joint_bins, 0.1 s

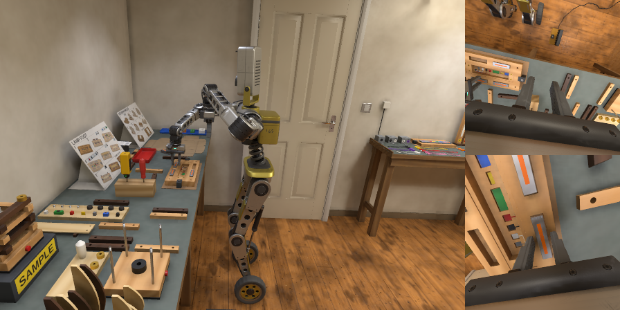R joints 85 16 -103 80 -93 75 -23, 475 -43 50, 0 0 -100, 100 -4 0, 29. L joints 128 73 -88 129 124 -111 -118, 268 270 341, 1 0 -100, 3 100 0, 29. Torso joints 465. Base. Camera 242 1611 742, -7 -93 -35, -100 5 5

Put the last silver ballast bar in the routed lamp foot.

133 130 131 130 131 133 126 68 128 128 128 128 128 128 128 68 128 128 128 128
